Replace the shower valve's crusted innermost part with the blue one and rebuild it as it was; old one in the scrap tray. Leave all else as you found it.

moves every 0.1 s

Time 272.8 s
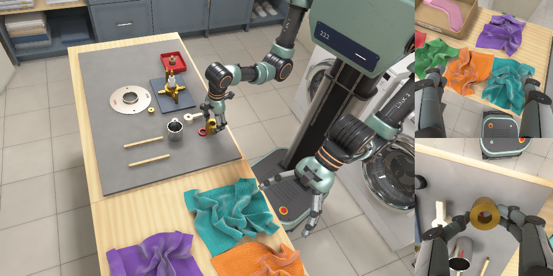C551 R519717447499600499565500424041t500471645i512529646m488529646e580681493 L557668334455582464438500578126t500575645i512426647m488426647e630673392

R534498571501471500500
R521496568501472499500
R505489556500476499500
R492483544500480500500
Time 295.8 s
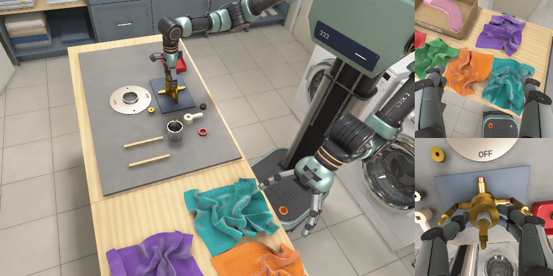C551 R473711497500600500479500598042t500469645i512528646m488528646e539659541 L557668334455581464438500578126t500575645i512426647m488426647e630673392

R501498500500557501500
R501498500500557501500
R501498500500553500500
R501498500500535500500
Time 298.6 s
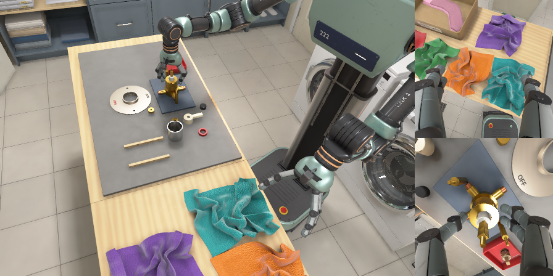C551 R473711497500600500402500517056t500463645i512536647m488536647e539659541 L557668334455581464438500578126t500575645i512426647m488426647e630673392

R501499501500448500500
R501499501500447500500
R501498500500447500500
R501498500500448500500
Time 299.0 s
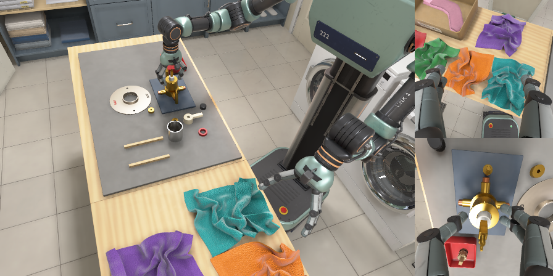C551 R473711498500600500412500453056t500463645i512536647m488536647e539659541 L557668334455581464438500578126t500575645i512426647m488426647e630673392

R501498500500448500500
R502499500500447500500
R502499500500451500500
R501499500500469500500
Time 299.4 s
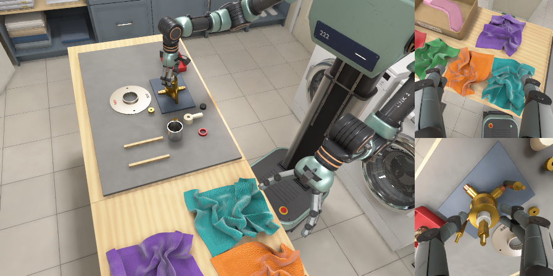C551 R473711498500600500472500404056t500463645i512536647m488536647e539659541 L557668334455581464438500578126t500575645i512426647m488426647e630673392

R501499500500488500500
hold
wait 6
Rt500505500i500495500m500495500
R501499500500501500500
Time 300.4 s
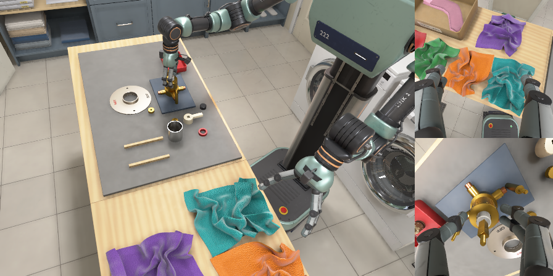C551 R473711498500600500476500403056t500463645i512536647m488536647e539659541 L557668334455581464438500578126t500575645i512426647m488426647e630673392

Rt500505500i500495500m500495500
R502499500500502501500t500505500i500495500m500495500
R502498500500503501500t500499500i500495500m500495500
R501498500500505500500t500499500i500495500m500499500
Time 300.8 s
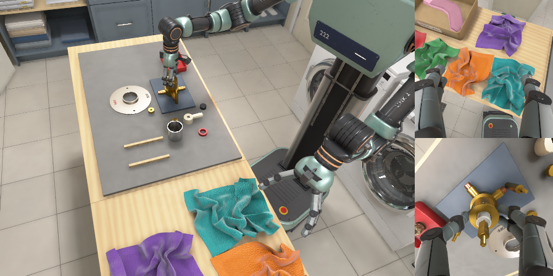C551 R473711498499600500474500404046t500467646i512530647m488530647e539659542 L557668334455581464438500578126t500575645i512426647m488426647e630673392

R501499500499511500500t500508499i500495499m500494499
R501499500500519500500t500525492i500484495m500483495
R502499501500532500500t500538484i500474491m500472491
R501498500500545500500t500540481i500470489m500470489
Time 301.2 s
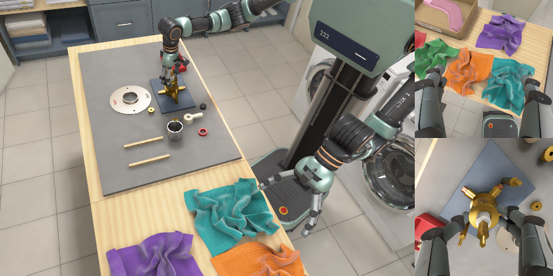C551 R473711497500600500455500411042t500469645i512528646m488528646e539659541 L557668334455581464438500578126t500575645i512426647m488426647e630673392

R501498500500552500500t500540481i500469488m500468488
R501498500500553500500
R501498500500553500500
R501498500500552500500
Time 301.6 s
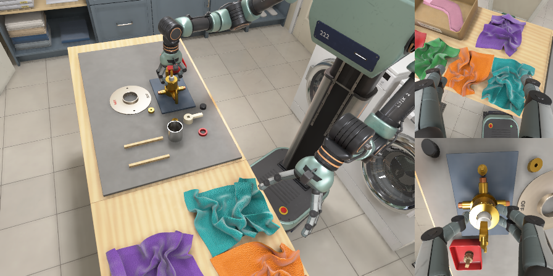C551 R473711497500600500404500471040t500470645i512528646m488528646e539659542 L557668334455581464438500578126t500575645i512426647m488426647e630673392

R501498500500553500500
R501498500500552500500
R501498500500541500500
R501498500500530499500
